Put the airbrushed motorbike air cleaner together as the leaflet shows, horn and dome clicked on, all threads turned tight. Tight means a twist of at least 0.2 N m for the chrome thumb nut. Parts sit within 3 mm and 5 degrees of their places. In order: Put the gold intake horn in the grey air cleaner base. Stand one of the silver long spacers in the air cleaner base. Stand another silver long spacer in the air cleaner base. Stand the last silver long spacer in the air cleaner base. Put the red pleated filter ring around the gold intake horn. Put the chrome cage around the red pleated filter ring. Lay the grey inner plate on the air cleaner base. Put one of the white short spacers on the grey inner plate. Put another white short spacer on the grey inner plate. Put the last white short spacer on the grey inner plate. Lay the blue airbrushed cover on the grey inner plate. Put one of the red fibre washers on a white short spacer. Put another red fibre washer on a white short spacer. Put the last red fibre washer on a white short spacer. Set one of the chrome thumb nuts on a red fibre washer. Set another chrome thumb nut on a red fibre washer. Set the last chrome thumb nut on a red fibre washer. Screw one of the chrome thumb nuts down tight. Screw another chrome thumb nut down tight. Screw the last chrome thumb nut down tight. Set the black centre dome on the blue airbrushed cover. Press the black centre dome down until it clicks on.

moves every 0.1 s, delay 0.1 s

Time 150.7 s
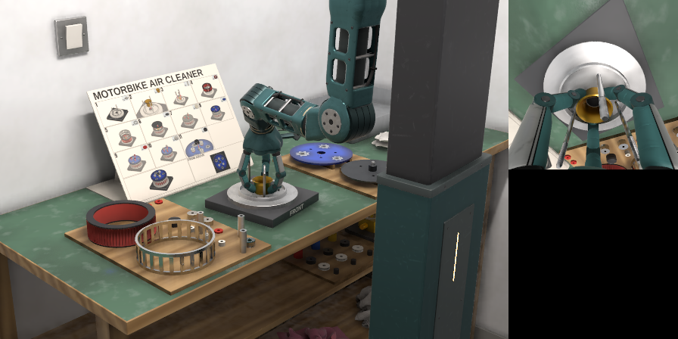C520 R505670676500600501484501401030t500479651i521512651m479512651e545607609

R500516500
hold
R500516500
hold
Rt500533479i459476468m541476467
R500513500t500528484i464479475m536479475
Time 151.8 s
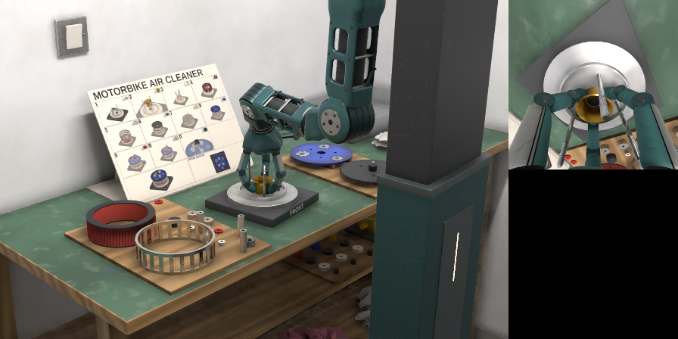C520 R505670676500600500484500401032t500478651i522513651m478513651e545607609

R500497501t500505498i494497498m506496498
R500496501t500504499i495497499m506497499
Rt500503499i496497499m505497498
Rm505497498
Rt500503499i496498498m504497498
hold
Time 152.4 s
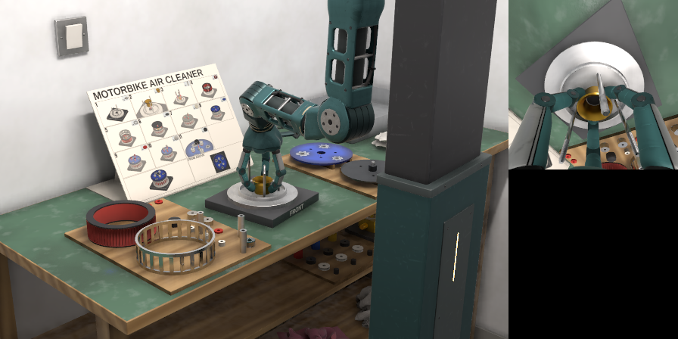C520 R505669676500600500484500401035t500477652i523514653m477513653e545607609

Rt500502499i497498498m504498498
Ri497498499
hold
R500499500m503498499
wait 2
Rt500501499i498499499m502499499
Rt500501500i500500499m501500500
Rt500499500i501501500m499500500
Rt500498500i502501500m498501500
Rt500497500i502501500m498501500
Rt500497500i503501500m497502500
Rt500490500i507504500m493504500
Rt500489500i507504500m493504500
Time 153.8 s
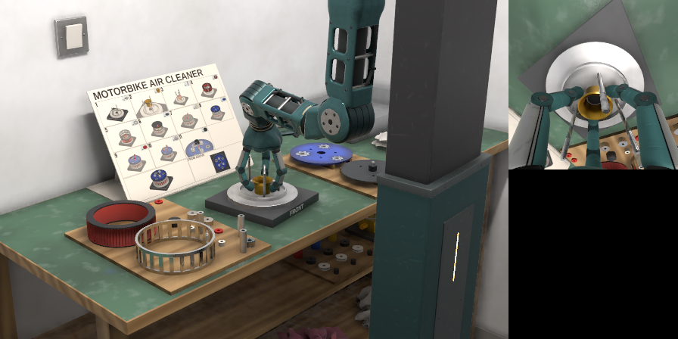C520 R505668676500600500484500401042t500473652i527516652m474515653e545607609

Ri505503500
Ri502501500
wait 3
R500499500
hold
R500498500
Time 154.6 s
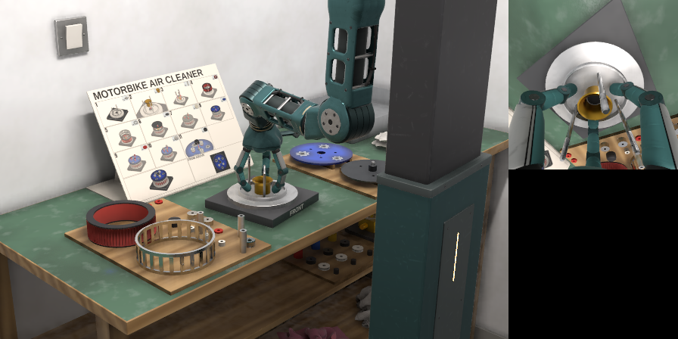C520 R505668676500600500484500401058t500463652i533519653m467519653e545607609

R500496500
R500491500
R500482500
R500471500
R500464500
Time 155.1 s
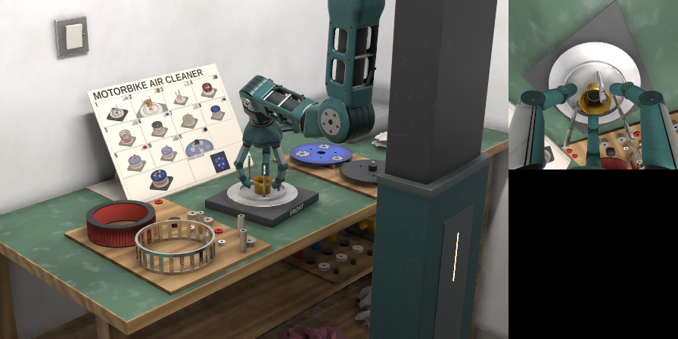C520 R505664676500600500484500401058t500463652i533519653m467519653e545607609

R500462500
R500468500
R500477500
R500486500
hold
